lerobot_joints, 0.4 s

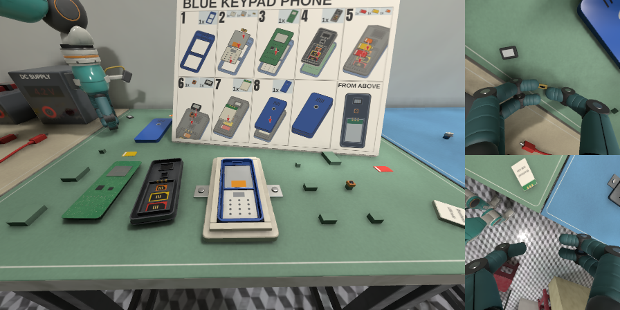R joints 54 95 -40 134 -88 82 -82, 339 -324 103, 7 -1 -100, 74 -67 6, 46, tips 0 -32 130, 12 31 131, -12 31 131. L joints 68 79 -68 83 -88 75 -104, 488 443 0, -1 0 -100, -56 -83 1, 7, tips 0 13 129, 12 -13 131, -12 -10 129. Torso joints 469. Base. Head 17 34. Camera 192 25 187, 79 24 -56, 29 -96 0
{"right_j1.pos": 54.1, "right_j2.pos": 95.3, "right_j3.pos": -40.5, "right_j4.pos": 133.8, "right_j5.pos": -88.5, "right_j6.pos": 82.5, "right_j7.pos": -82.5, "right_grip.pos": 36, "right_thumb_x.pos": 0.0, "right_thumb_y.pos": -31.9, "right_thumb_z.pos": 129.9, "right_index_x.pos": 11.5, "right_index_y.pos": 31.0, "right_index_z.pos": 130.8, "right_middle_x.pos": -11.5, "right_middle_y.pos": 31.0, "right_middle_z.pos": 130.8, "left_j1.pos": 68.1, "left_j2.pos": 78.6, "left_j3.pos": -68.1, "left_j4.pos": 83.2, "left_j5.pos": -87.9, "left_j6.pos": 74.6, "left_j7.pos": -104.2, "left_grip.pos": 6, "left_thumb_x.pos": 0.0, "left_thumb_y.pos": 13.0, "left_thumb_z.pos": 129.2, "left_index_x.pos": 11.5, "left_index_y.pos": -13.2, "left_index_z.pos": 130.9, "left_middle_x.pos": -11.5, "left_middle_y.pos": -9.7, "left_middle_z.pos": 129.3, "t1.pos": 469.1, "forward.pos": 0.0, "left.pos": 0.0, "turn_left.pos": 0.0, "pan.pos": 16.7, "tilt.pos": 34.3}

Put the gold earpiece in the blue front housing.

{"right_j1.pos": 54.1, "right_j2.pos": 95.4, "right_j3.pos": -40.5, "right_j4.pos": 133.9, "right_j5.pos": -88.5, "right_j6.pos": 82.4, "right_j7.pos": -82.5, "right_grip.pos": 36, "right_thumb_x.pos": 0.0, "right_thumb_y.pos": -31.8, "right_thumb_z.pos": 129.9, "right_index_x.pos": 11.5, "right_index_y.pos": 31.1, "right_index_z.pos": 130.7, "right_middle_x.pos": -11.5, "right_middle_y.pos": 31.1, "right_middle_z.pos": 130.7, "left_j1.pos": 69.2, "left_j2.pos": 83.6, "left_j3.pos": -66.8, "left_j4.pos": 93.5, "left_j5.pos": -91.5, "left_j6.pos": 73.1, "left_j7.pos": -93.9, "left_grip.pos": 0, "left_thumb_x.pos": 0.0, "left_thumb_y.pos": 10.4, "left_thumb_z.pos": 128.0, "left_index_x.pos": 11.5, "left_index_y.pos": -9.1, "left_index_z.pos": 128.8, "left_middle_x.pos": -11.5, "left_middle_y.pos": -9.4, "left_middle_z.pos": 129.1, "t1.pos": 469.2, "forward.pos": 0.0, "left.pos": -0.1, "turn_left.pos": 0.0, "pan.pos": 16.6, "tilt.pos": 34.3}
